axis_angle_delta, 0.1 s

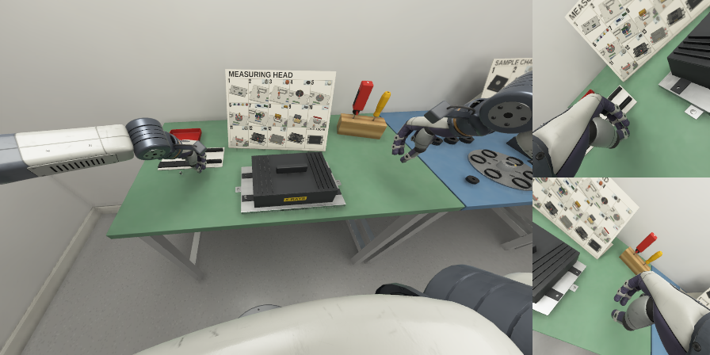R 394 -455 187, 0 0 -100, 98 -20 0, 14, tips 15 33 125, 24 61 125, 7 62 125, -10 40 66, -21 39 59. L 585 108 74, 1 0 -100, -93 37 -1, 1, tips 15 -40 125, 24 -56 125, 7 -55 126, -10 -41 63, -21 -39 57. Base. Head -13 49. Camera 126 -17 507, 64 -15 -76, -23 -97 0

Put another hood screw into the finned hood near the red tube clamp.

right position: 0.0 0.0 0.0; rotation: 0.85 -0.53 0.05 0.1; thumb: 0.0 0.0 0.0; index: 0.0 0.0 0.0; middle: 0.0 0.0 0.0; ring: 0.0 0.0 0.0; little: 0.0 0.0 0.0
left position: -0.8 -5.2 1.2; rotation: -0.08 0.22 0.97 0.4; gripper: 0.0; thumb: 0.1 -0.3 -0.1; index: 0.0 0.2 0.0; middle: 0.0 0.1 -0.1; ring: 0.0 0.0 0.0; little: 0.0 0.0 0.0
